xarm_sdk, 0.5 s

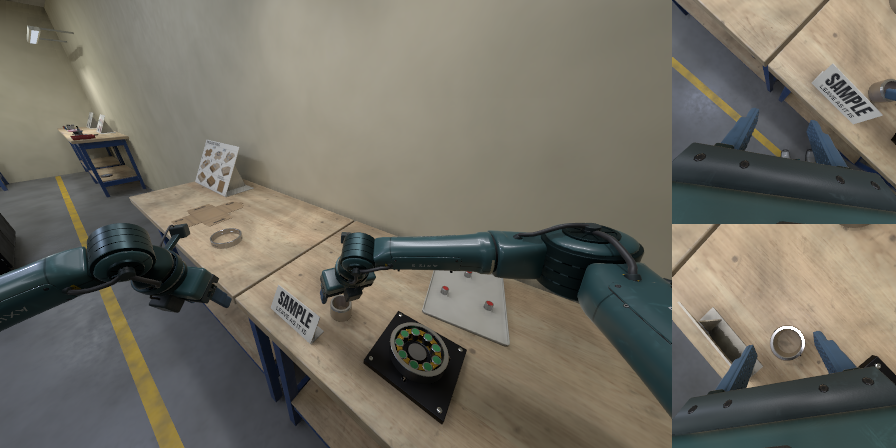R 528 -22 79, 40 13 -91, 32 -95 0, 79. L 454 257 149, 43 -9 -90, -18 -98 1, 68. Base. Head -1 29. Camera 120 -2 514, 87 -2 -49, -2 -100 0
right.set_servo_cartesian([528.5, -22.0, 79.2, -180.0, -24.7, 18.6])
right.set_gripper_position(613)
left.set_servo_cartesian([454.5, 257.4, 148.6, 179.6, -26.0, -10.4])
left.set_gripper_position(527)
base.move(0.0, 0.0, 0.0)
head.move(-1.1, 29.4)

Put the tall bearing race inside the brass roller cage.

right.set_servo_cartesian([532.1, -23.2, 59.4, -180.0, -24.7, 18.6])
right.set_gripper_position(621)
left.set_servo_cartesian([454.5, 257.4, 148.6, 179.5, -26.0, -10.4])
